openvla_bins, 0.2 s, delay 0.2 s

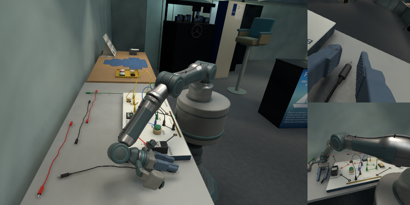R 87 271 805, 89 33 32, 21 33 -92, 30. Base. Camera 629, 7 -90 -44

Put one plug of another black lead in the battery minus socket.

128 132 130 128 128 128 63 128 128 128
